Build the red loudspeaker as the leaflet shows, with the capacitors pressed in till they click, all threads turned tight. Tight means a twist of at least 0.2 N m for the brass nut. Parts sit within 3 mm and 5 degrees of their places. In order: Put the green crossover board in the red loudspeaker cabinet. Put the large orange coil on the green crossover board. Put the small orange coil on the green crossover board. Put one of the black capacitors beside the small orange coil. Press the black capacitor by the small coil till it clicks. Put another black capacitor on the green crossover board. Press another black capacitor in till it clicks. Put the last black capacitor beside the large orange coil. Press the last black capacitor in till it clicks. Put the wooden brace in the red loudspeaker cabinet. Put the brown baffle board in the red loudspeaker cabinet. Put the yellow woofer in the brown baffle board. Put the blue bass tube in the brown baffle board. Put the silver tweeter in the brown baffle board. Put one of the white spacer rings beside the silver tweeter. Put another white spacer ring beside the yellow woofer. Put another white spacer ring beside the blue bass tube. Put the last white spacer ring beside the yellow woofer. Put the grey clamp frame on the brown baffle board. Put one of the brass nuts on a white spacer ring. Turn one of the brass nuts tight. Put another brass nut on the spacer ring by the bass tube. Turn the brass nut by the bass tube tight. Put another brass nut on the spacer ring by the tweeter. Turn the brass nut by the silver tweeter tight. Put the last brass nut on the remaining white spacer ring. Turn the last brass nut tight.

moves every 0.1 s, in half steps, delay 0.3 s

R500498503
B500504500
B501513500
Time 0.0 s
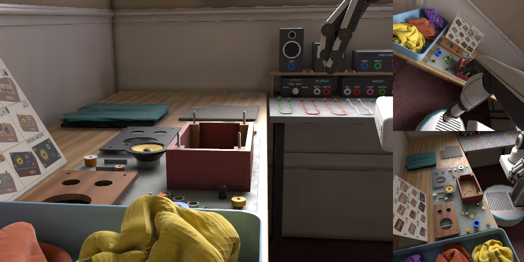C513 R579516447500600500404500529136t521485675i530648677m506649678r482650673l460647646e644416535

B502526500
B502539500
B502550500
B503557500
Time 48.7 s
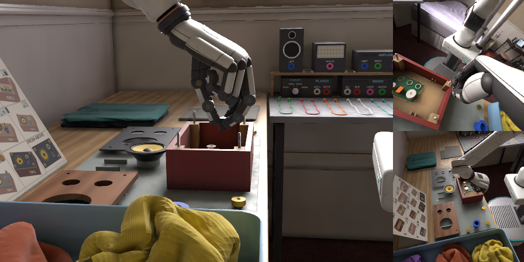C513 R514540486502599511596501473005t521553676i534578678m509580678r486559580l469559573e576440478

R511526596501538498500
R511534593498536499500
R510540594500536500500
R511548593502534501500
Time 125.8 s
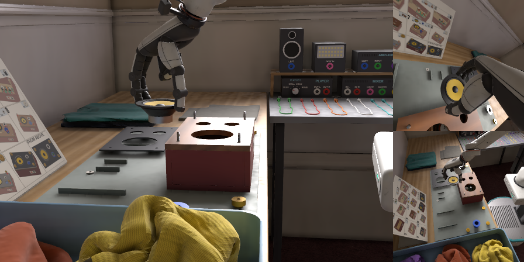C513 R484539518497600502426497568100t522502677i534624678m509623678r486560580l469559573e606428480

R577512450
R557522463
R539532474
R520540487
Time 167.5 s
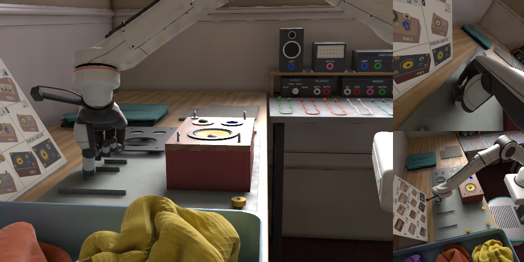C513 R439582511491600502487496599001t525549656i526581658m509562605r486557594l470556584e546470477

R504494501t501508496r500500496l501500496
R515476496t501509496i501492496m500500495r500500496l501501496
R530456487m500500496r500500496l501501497
R552440476m500500496r500501496l501501497
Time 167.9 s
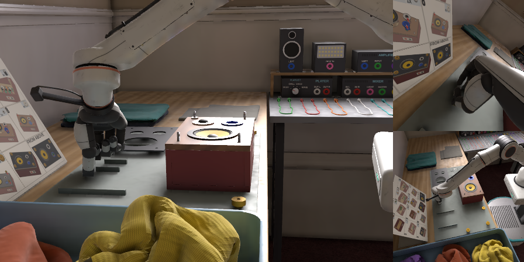C513 R439581511491600502487496599001t525548655i526580657m509562600r486557590l470556580e546470477

R574436468500502500500m500500496r500501496l500501497
R585436463m500500496r500501496l500501497
R586440461m500500496r500501496l500501497
R589442461m500501496r500501496l500501497
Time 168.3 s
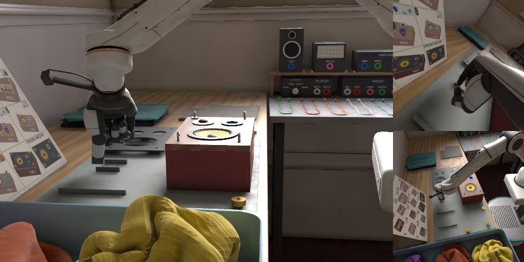C513 R452569505489599503487496599001t525548655i526580657m509562595r486558585l470558576e556457475

R590444459
R591446461m500502498r499502498l500501498
R591450461
R585462463
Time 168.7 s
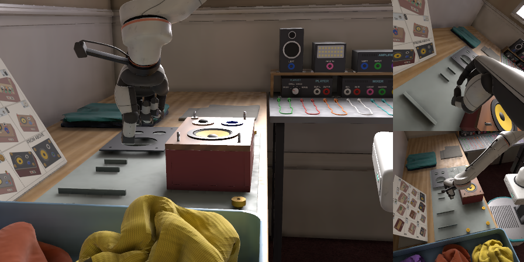C513 R471556496489599503487496599002t525548655i526580657m509563590r486559581l469559573e573442472

R577474467m500500499r500502499
R555494476
R535512486
R518514493
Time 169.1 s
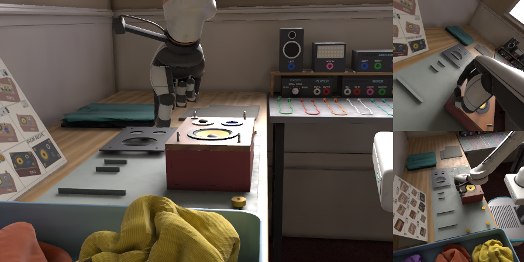C513 R488549489489599503487496599002t525548655i526580657m509564589r486561580l469560572e590433471

hold
hold
hold
Rt501511496i502491496
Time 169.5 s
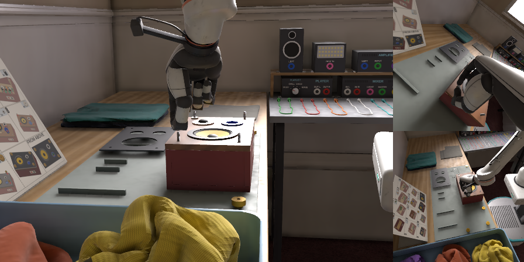C513 R491551487490599502487496599002t525548655i526580657m509564589r486561579l469560572e592432471

R502502501t501513494i502489494
R502506501i502488494
R502506501t501514494i502487493
Rt502514494
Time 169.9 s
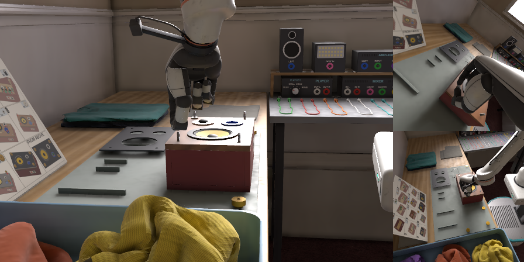C513 R491552487490600502487497599002t524549655i526580657m509564589r486561579l469560572e591432471

R502500501
R502500501
R502502501
hold
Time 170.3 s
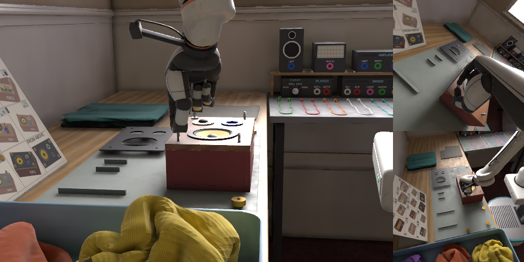C513 R491552487490600502487497599002t524549655i526580657m509564589r486561579l469560572e591432470

R503502502
hold
R502502501
R502504501
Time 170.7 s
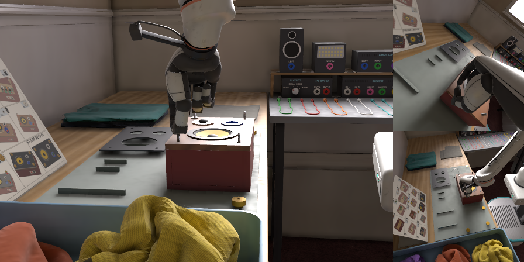C513 R491553487491600502487497599002t524549655i526580657m509564589r486561579l469560572e590433470

R502506501
R502508501
R502508501
R503508500
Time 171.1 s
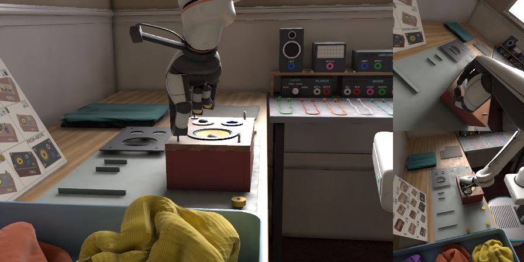C513 R491555487490600502488497599002t524549655i526580657m509564589r486561579l469560572e590433470

R503508500
R502508501
hold
hold
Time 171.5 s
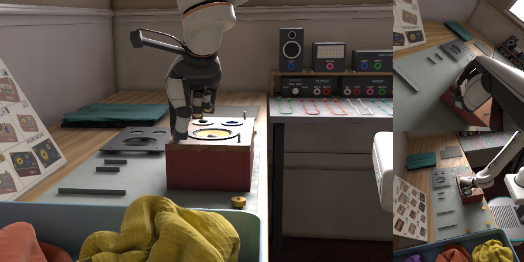C513 R491557487490600502487497599002t524549655i526580657m509564589r486561579l469560572e589433470

hold
Rt501507497i501493497
R502496501t501500500i500499500
Rt500499500i500501500
R502496501t500498500i500502500
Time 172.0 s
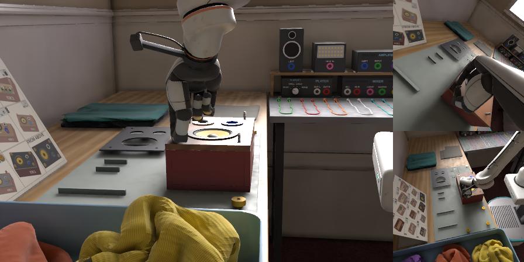C513 R491557487490600502487497599002t525549655i526580657m509564589r486561579l469560572e588434470

R502496501t500497500i500503500
R503492502500498500500t500494500i499508500m500499506r500497504l501498505
R503474512500492500500t500493499i499510499m500499508r500498504l500498504
R505456526500486500500t500496499m499499508r500497509l501497508
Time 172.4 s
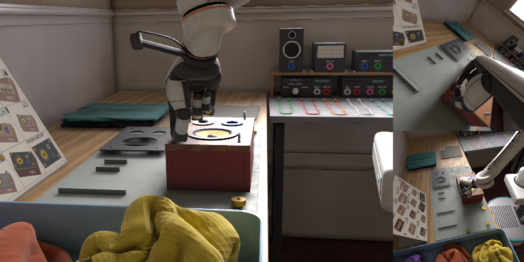C513 R491557487490600502487497599005t525547655i526582657m509564589r486561579l469560572e589433470

R509456542500476500500m499500509r500499506l500499505
R510468554500468500500m500500508l500500505
R509480562500462500500m500500506r500500503l501500502
R509486562500462500500i500499500r500500503l501500502
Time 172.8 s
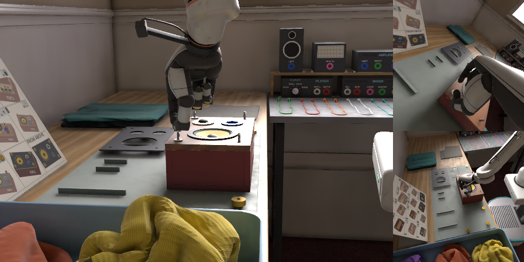C513 R491550492491600501476496597014t525541654i525592657m509562599r486558588l469556580e596430473

R510492560500462500500m500500502r500500503l501500502
R509494562499462502500r500500503l500500502
R509494562499464502500m500500501r500499502l500499502
R509494562502464501500
